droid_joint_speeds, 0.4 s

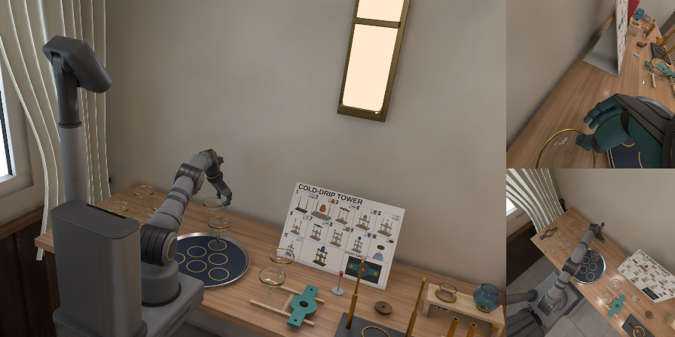R joints -9 60 15 46 -36 70 135, 659 113 132, 37 32 -87, -12 -91 -39, 21, tips 12 23 105, 18 56 106, 3 56 105. Torso joints 518. Base. Camera -786 -647 977, 84 37 -39, 43 -90 8

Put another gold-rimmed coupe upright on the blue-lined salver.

[-0.06, 0.19, -0.04, -0.10, -0.01, -0.07, 0.04, 0.74, 0.000, 0.000, 0.000, 0.000, 0.000, 0.000, 0.000, 0.000, 0.000, 0.000, 0.000, 0.000, 0.000]
